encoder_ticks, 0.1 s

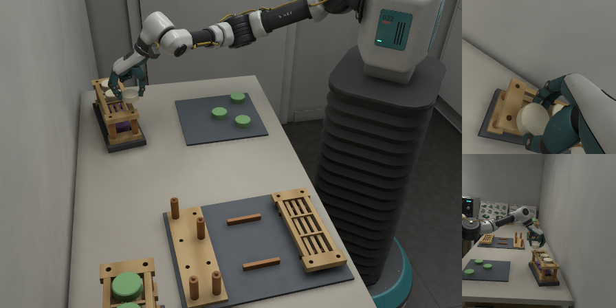R joints 20 61 83 33 -79 45, 445 -665 167, -1 0 -100, 60 -80 0, 45, tips 15 15 124, 24 75 126, 6 75 125, -10 43 56, -22 42 51. Torso joints 401. Base. Camera 1416 190 912, -70 -37 -61, -47 88 1
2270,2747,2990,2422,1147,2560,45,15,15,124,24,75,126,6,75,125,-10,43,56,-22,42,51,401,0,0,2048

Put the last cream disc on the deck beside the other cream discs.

2335,2721,2912,2411,1169,2479,30,16,32,121,23,66,124,6,66,122,-10,43,56,-22,42,51,401,0,0,2048
